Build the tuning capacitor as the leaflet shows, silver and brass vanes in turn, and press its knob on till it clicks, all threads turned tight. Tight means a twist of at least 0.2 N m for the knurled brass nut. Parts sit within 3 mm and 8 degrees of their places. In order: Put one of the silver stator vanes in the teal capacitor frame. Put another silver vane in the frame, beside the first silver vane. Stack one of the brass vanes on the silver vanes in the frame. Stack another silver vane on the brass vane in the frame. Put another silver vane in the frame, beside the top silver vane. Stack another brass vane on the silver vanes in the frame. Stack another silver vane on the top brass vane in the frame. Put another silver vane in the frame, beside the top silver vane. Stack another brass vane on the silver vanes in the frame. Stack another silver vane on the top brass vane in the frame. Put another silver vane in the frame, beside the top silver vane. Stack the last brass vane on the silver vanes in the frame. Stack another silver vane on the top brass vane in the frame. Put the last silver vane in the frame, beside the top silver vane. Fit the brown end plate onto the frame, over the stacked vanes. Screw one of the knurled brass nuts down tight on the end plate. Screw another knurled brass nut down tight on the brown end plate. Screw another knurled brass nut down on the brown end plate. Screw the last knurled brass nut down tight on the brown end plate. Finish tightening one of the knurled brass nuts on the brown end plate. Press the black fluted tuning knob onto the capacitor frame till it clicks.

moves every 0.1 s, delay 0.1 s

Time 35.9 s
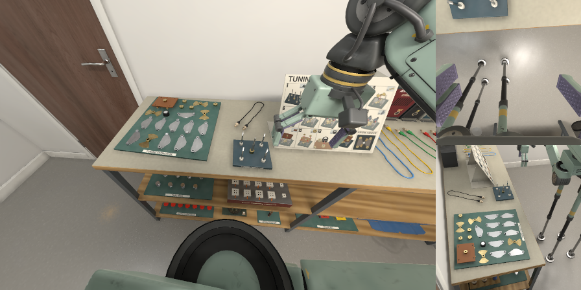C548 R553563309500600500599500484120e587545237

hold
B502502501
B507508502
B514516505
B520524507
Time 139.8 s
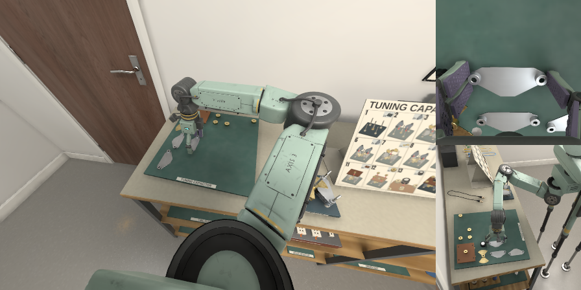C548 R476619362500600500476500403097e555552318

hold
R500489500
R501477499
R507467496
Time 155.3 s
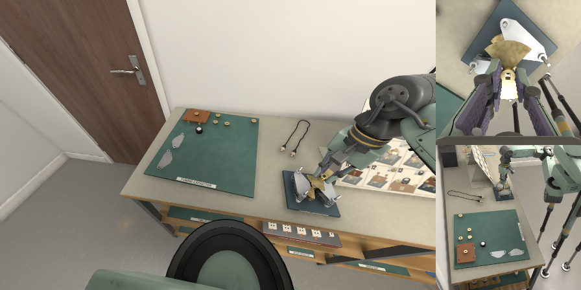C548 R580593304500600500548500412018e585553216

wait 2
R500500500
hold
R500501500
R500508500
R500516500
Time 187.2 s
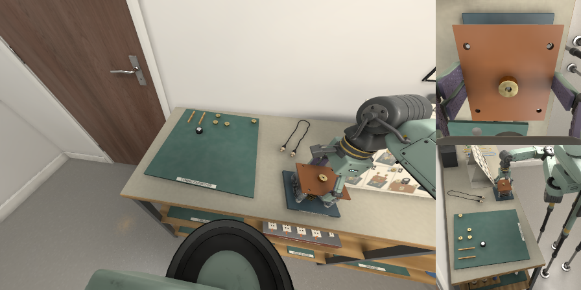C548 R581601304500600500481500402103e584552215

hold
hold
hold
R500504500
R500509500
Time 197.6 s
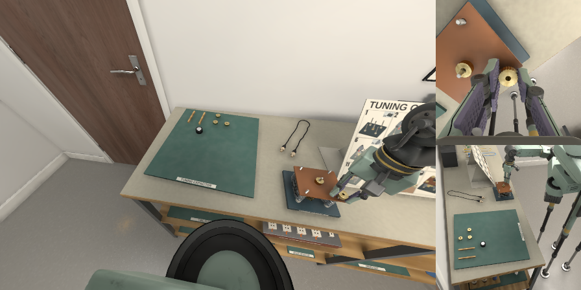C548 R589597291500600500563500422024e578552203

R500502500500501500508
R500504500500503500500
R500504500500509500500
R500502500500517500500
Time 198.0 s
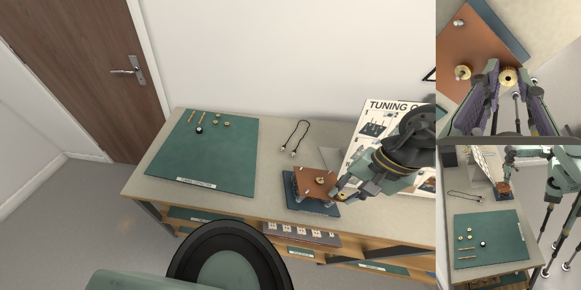C548 R589598291500600500557500418024e578552203

R500500500500533500500
R500500500500547500500e491479498
R500501500500553500500e494486498
R500500500500550500500e498496499
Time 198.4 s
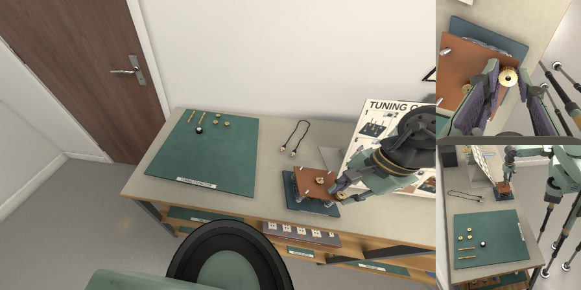C548 R589598292500600500497500400024e576546203

R500500500500530500500
R500500500500511500500
hold
hold
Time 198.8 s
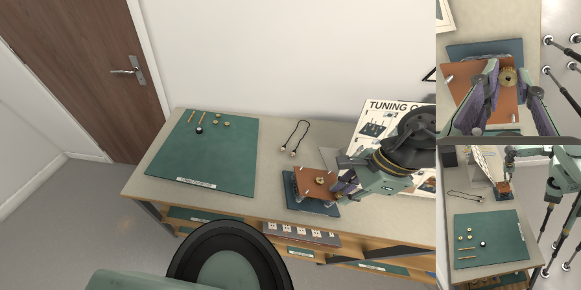C548 R589598292500600500471500404024e575546203

R499501499500500500510
R500501498500500500503
R507500496
R513500495
R511500498
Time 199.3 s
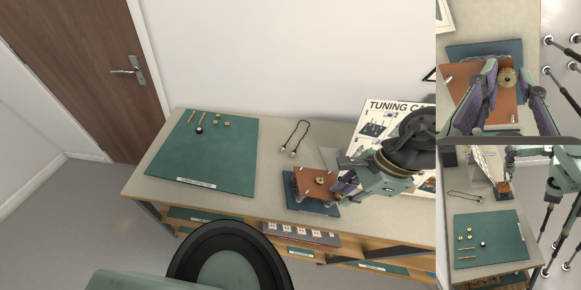C548 R591598291500600500471500404028e575546202

R503500503
R487500508
R475500509
R480500504
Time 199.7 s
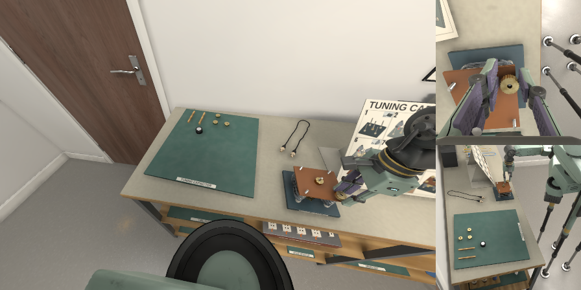C548 R589599292500600500471499404028e576546204

R493500497
R513500492
R525500491
R521500495
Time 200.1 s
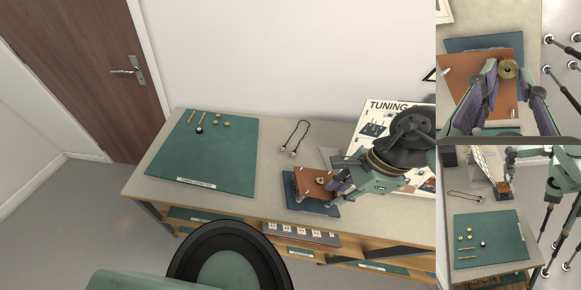C548 R589598291500600500471500404028e575547202

R507500502
R488500508
R475500509
R480500504
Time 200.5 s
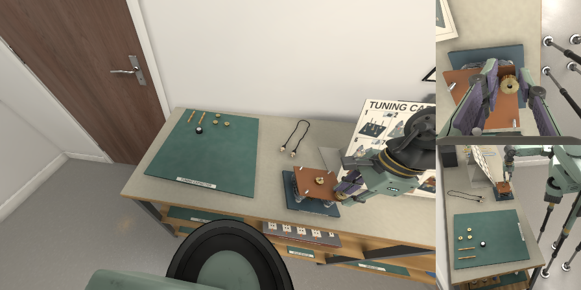C548 R589599292500600499471499404028e576546204

R493500498
R512499492
R525500491
R521500495
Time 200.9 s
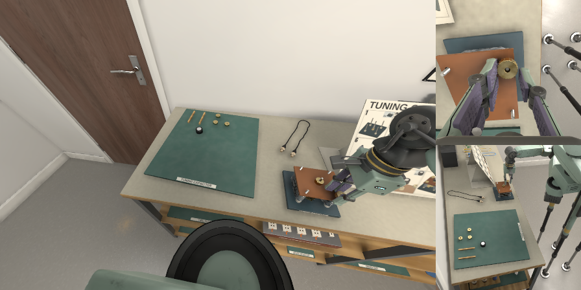C548 R589598291500600500471500404028e576547202

R507500502
R488500508
R475500509e499492504
R479500505e497493500
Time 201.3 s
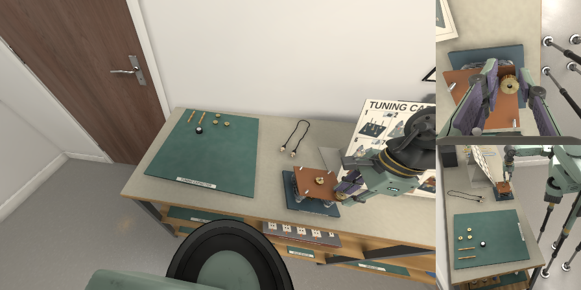C548 R589599292500600499471499404028e576546204

R493500498
R512500492
R525500490
R521500495
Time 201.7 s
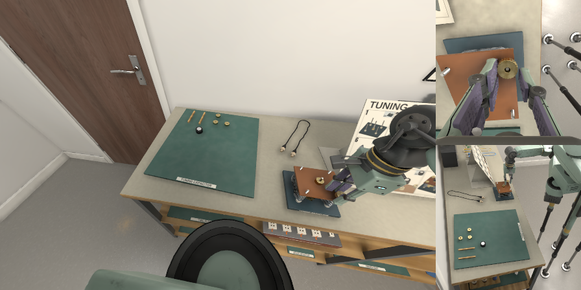C548 R589598291500600500471500404028e575547202

R507500502
R488500508
R475500509
R479500504
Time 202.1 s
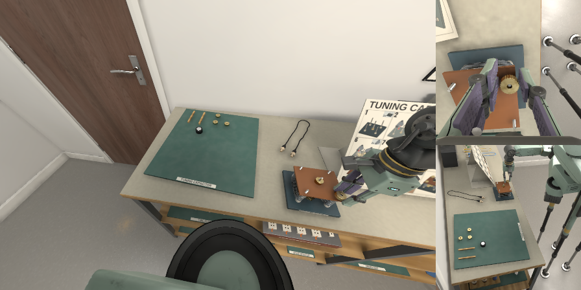C548 R589598292500600499471499404028e576546204

R493500498
R512500492
R525500490
R521500495
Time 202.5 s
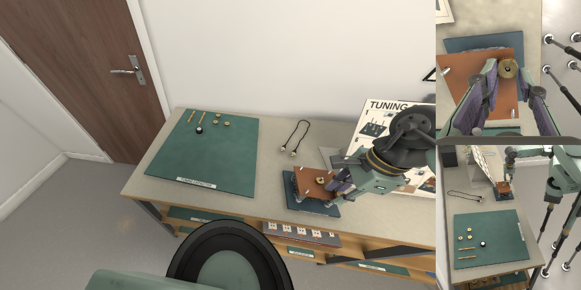C548 R589598291500600500471500404028e575547202

R507500502
R488500508
R476500509
R480500504
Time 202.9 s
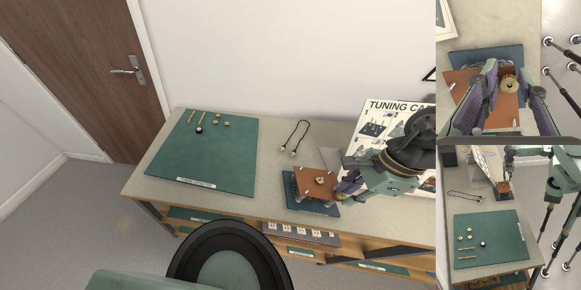C548 R589598292500600500471499404028e576546204

R493500498
R512500492e497501493
R525500491e498503494
R521500495
